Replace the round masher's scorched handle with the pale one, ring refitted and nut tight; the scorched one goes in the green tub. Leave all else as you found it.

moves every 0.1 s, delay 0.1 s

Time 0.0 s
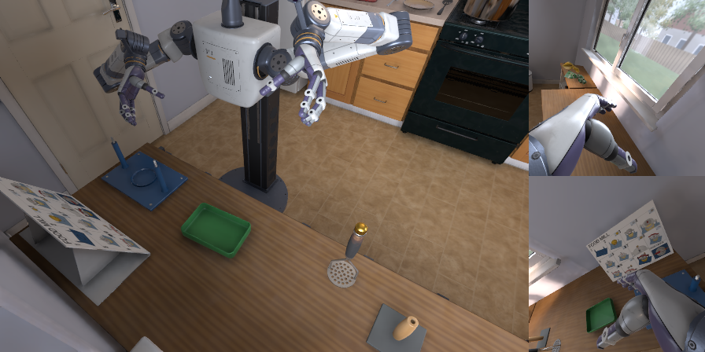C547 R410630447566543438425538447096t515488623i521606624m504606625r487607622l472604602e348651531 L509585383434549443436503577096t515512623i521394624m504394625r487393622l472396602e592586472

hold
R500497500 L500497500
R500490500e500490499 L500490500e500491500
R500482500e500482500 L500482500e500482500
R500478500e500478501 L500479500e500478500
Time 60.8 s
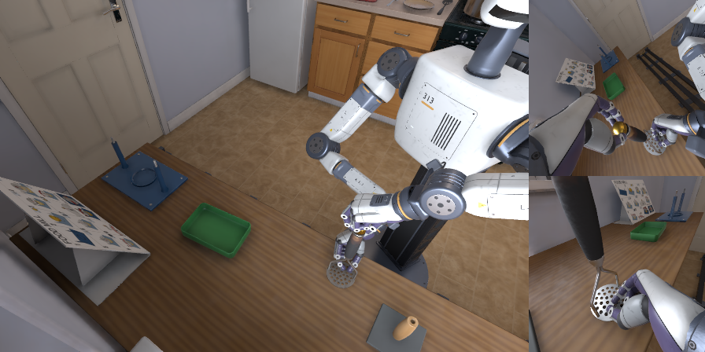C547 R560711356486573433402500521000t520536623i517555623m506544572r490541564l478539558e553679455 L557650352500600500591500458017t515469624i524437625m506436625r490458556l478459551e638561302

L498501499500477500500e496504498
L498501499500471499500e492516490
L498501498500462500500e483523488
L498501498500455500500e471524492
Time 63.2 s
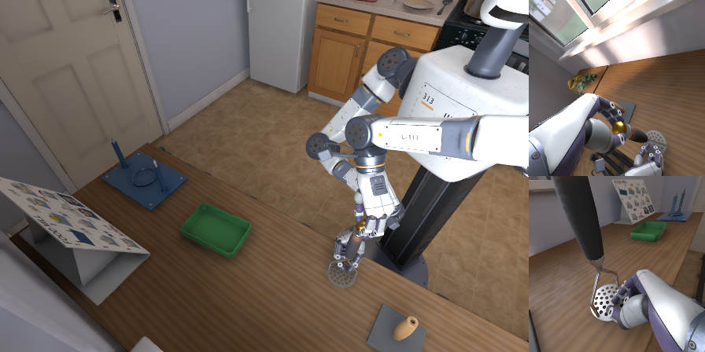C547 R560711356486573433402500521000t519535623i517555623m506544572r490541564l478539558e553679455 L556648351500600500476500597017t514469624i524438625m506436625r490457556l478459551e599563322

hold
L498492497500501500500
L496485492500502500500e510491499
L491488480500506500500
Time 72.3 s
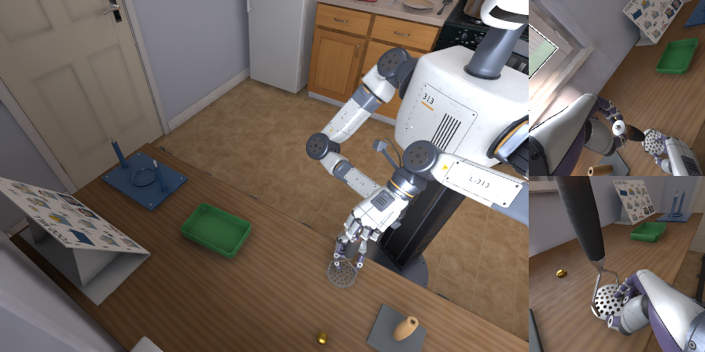C547 R561710356486574434402500521025t509520624i514576626m507544574r490540566l479539560e553679454 L556654351500600500587500549023t516471624i524434625m507434625r490460561l479461556e621583295

R499488508t506516498i503482497m500500497r500500497l500500497 L499486500r500500497l500500498
R502487512t505517497i503479496m500500497 L500484500500501500500
R503487514t502497501i500502501m500500501r500500501l500500501 L501481498r500499497l500499498
R502485514500498500500l500500502e491495509 L503483489500505500500
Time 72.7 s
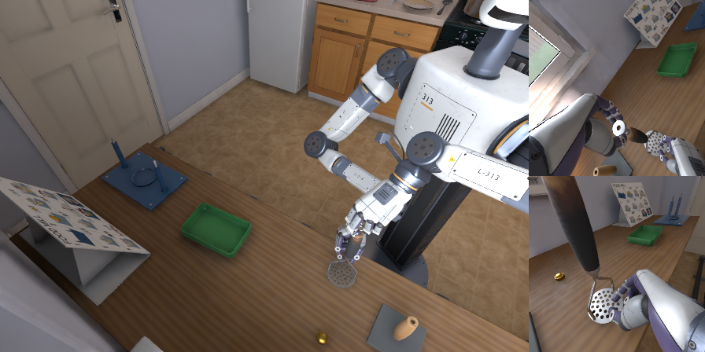C547 R561705361486574434402500521001t515535623i516559624m507544572r491540564l479539557e552679457 L556647351500600500588500548023t516472624i524434625m507434625r490460558l479461553e624579295

R500481513499496500500i499509502e488492510 L505491476500511500500
R496478509499494500500l500500501e485489512 L507498467500516500500t500490498r499499499l500499499
R493473505498491500500e482485514 L507500463500517500500
R492470503497489500500e479482516 L504500464500517500500t500489498i499505499
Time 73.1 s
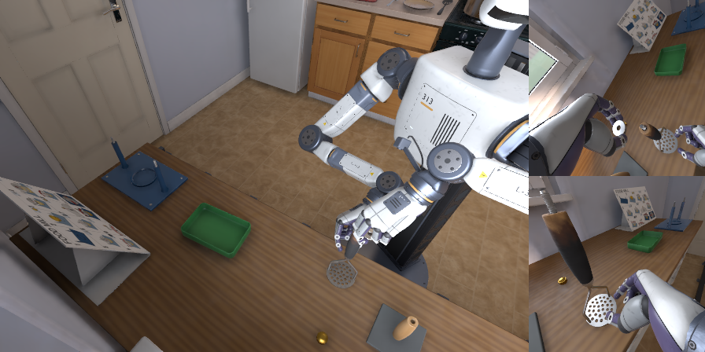C547 R560695365492573432401501512015t515526624i515568626m507544574r490540566l479539560e545674463 L559644338500600500596500529023t515472624i524434625m507434625r490458557l479459552e642586288

R490469504497488500500e479480517 L499501466500517500500t500487496i499506498m499507497r500499499l500499499
R489470504497488500500e479479518 L494501469500517500500t501486496
R489469503497488500500e480478518 L488500470500517500500r500499499
R490469502497488500500e481476519 L482500471500518500500
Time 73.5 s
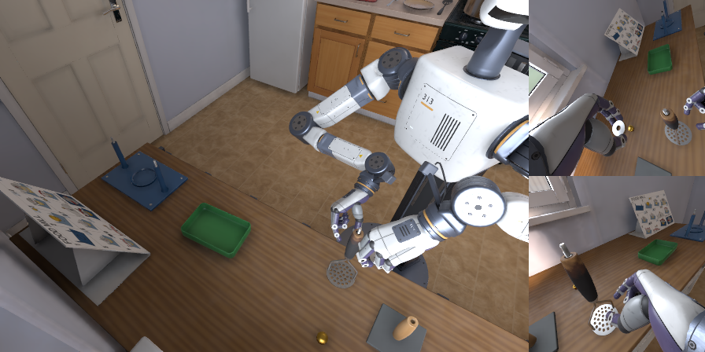C547 R556681366505570429400500494015t515526625i515568626m507544574r490540566l479539560e536665470 L556644325500600500600500505022t515471624i523434625m506435625r490458556l478458551e653593285

R490469502498488499500 L477501473500518501500
R489469502497488499500 L473501475499518501500
R490469503497488500500 L472500476499517500500
R492476502498490500500 L478500481500513500500
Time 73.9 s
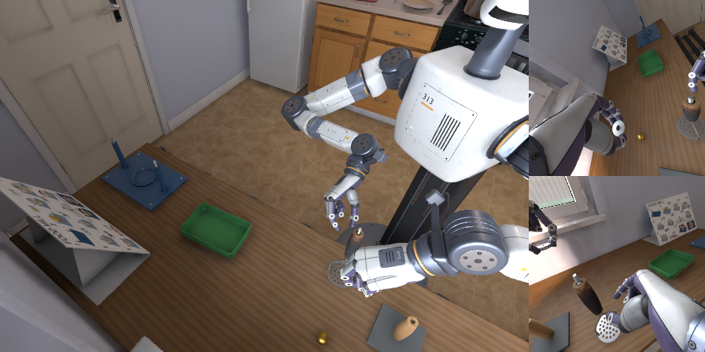C547 R553668367518567428403500476015t515526625i515568626m507544574r490540566l479539560e530655478 L545644314501600500598500478022t515471624i523434625m506435625r490457556l478458551e647595285

R496488501499495500500 L489500490500507501500
hold
hold
hold
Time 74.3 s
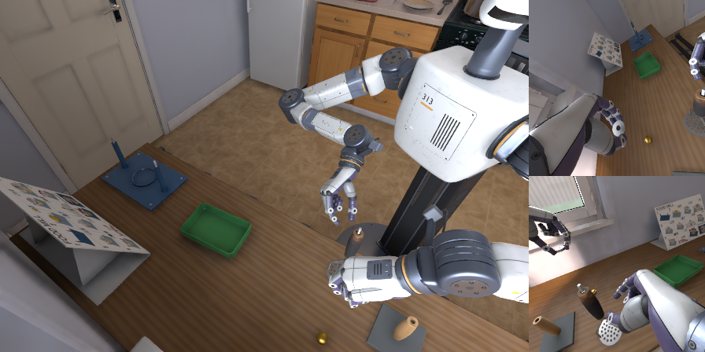C547 R552665367521567429404500472015t515526625i515568626m507544574r490540566l479539560e529652480 L542644311500600500596500472022t515471624i523434625m506435625r490457556l478458551e645595285

hold
hold
R499501500 L501500501
R499501500
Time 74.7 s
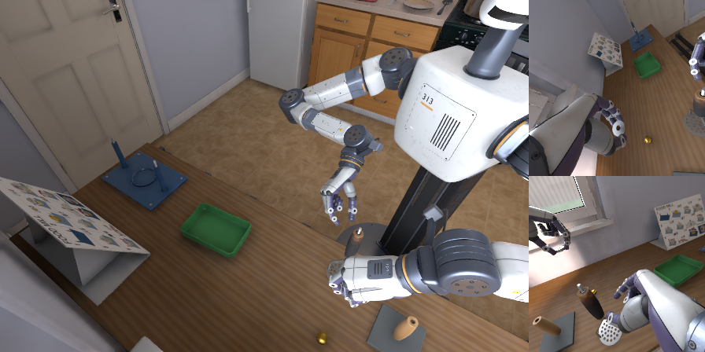C547 R552665367521567428404500472015t515526625i515568626m507544574r490540566l479539560e529652481 L542644311500600500596500473022t515471624i523434625m506435625r490457556l478458551e645595285

hold
Lt500486497i499506499
L500500500500500499500
R501501498t500495500i500505500 L500500500
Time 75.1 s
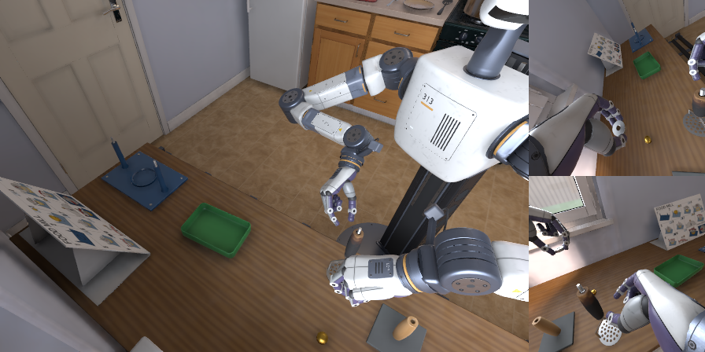C547 R552665367521567428404500472015t515526625i515568626m507544574r490540566l479539560e529652481 L543644311500600500596500473022t515471625i523434625m506435625r490457556l478458551e645595285

R503504491499500500500t500490500i500510500e500502491
R506507483e501505483
R507507480499500500500t500495500e503508480
R507507481499500499500i500501500e504509482
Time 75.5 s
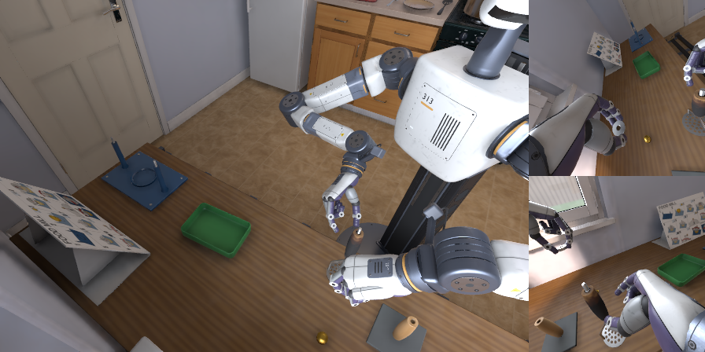C547 R554667361521566428404500472029t515517625i515577626m507544574r490540566l479539560e529654475 L543644311501600500596500473022t515471625i523434625m506435625r490457556l478458551e645595285

R505506484e503507484
R504505486499500500500e503505485
R504505486
R505505487
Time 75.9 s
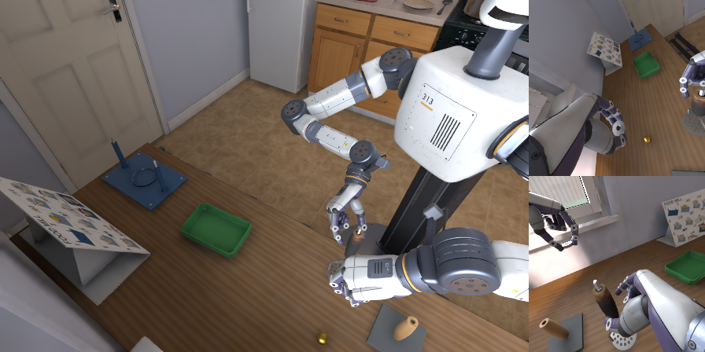C547 R556670355522565427404500472029t515516625i515577626m507544574r490540566l479539560e530657468 L543644312501600500596499473022t515471625i523434625m506435625r490457556l478458551e645595285

R503503492
hold
hold
hold
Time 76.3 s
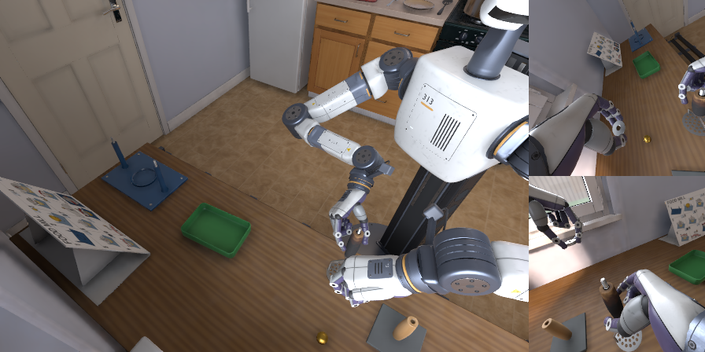C547 R556670353521565427404500472029t515516625i515577626m507544574r490540566l479539560e531658466 L543644312501600500596500473022t515471625i523434625m506435625r490457556l478458551e645595285

hold
hold
R500499500
hold
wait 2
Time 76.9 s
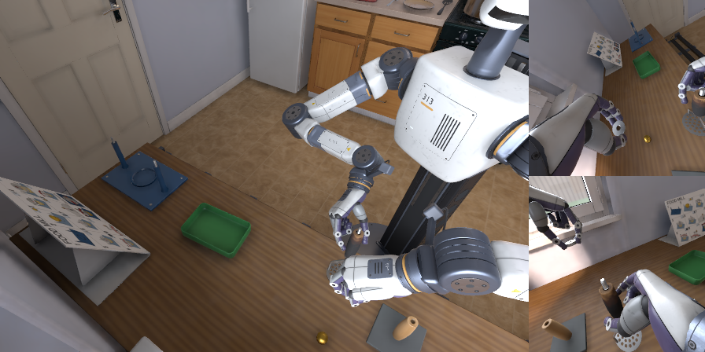C547 R556670353521565427404500472029t515516625i515577626m507544574r490540566l479539560e531658466 L543644312501600500596500473022t515471625i523434625m506435625r490457556l478458551e645595285

Rt500506500i500495500
hold
Rt500505500i500494500
Rt500505500i500494500
Rt500504500i500494500
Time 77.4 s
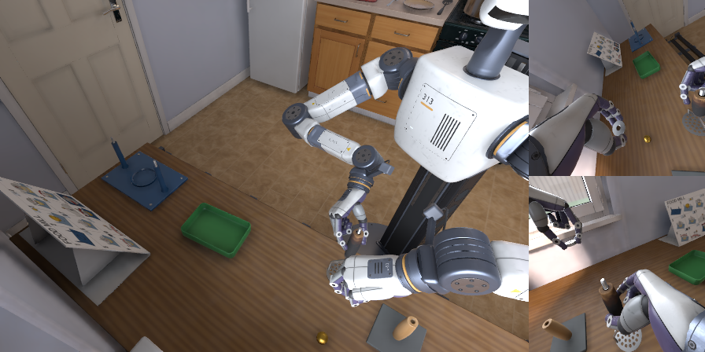C547 R556670353521565427404500472019t515523625i515570626m507544574r490540566l479539560e531658466 L543644312501600500596500473022t515471625i523434625m506435625r490457556l478458551e645595285

Rt500505500i500494500
Rt500502500i500499500
R501500500t500505498i500494498l500500499 Lt499486496i499507498m501507498
Rt501511497i502489497m500500497r500500497l501500498
Rt501514496i502484495l501500497
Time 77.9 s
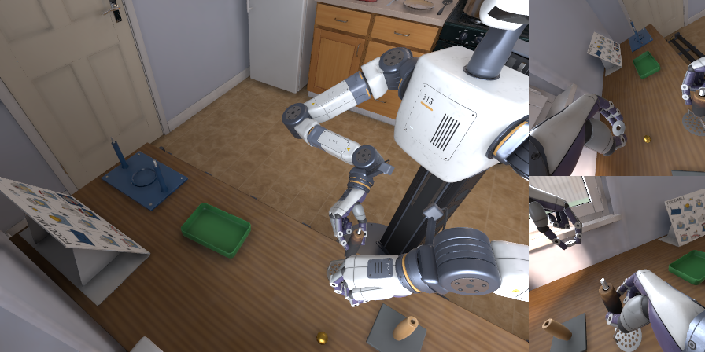C547 R556670353521565427404500472015t515525624i515567625m507544574r490540566l479539559e531658466 L543644312501600500596500473022t514471625i523434625m506434625r490457556l478458551e645595285

R500489500i502485496m500500497r500500497
R500469500m500500497r500500497l501500497e492484490 Lt502486496
R500455500t501514497m500500497e488476485
R501452500m500500497r499500497l500500498e488474483
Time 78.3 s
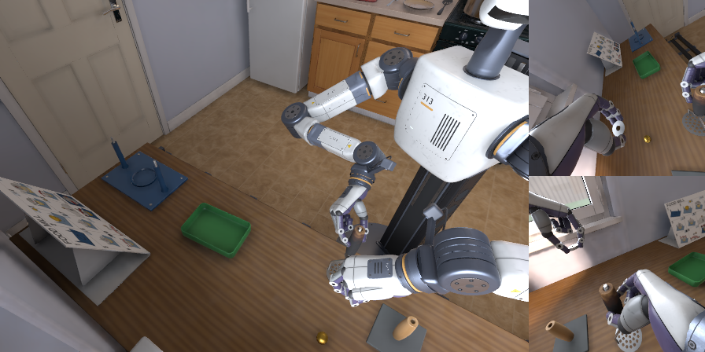C547 R556661353521565427404500472014t515526624i515567625m507544569r491540562l480539556e528652462 L543644312501600500596500473022t513471625i523434625m507434626r490457556l478458551e645595285

R501455500m500500497r499500497l500500498e490476484 Le500497500
R500461500e493478486
R500466500m500500497r500501497l500501498 Lt502489497i499506499m499506498
R500469500 Lt502491497i499505498
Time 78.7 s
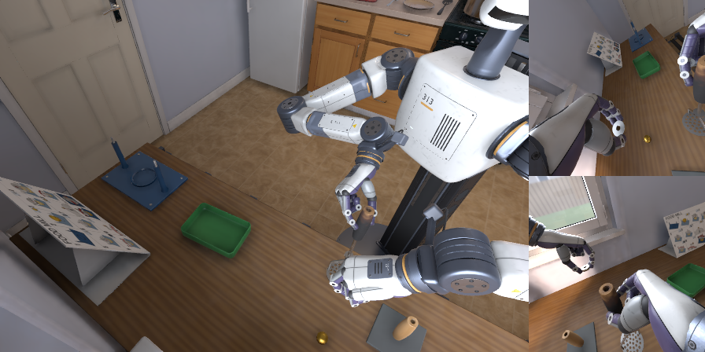C547 R556643353521565427404500472014t515526624i515567625m507544566r490540559l479539553e525643456 L543644312501600500596500473022t514471625i523434625m507434626r490457556l478458551e645594285

R498471500501500500500 Lm500505498
R495471501501499501500m500501498r500501499l500501499
R486481505504497504500e492477507 Li499504499
R472497510509496508500e491480520
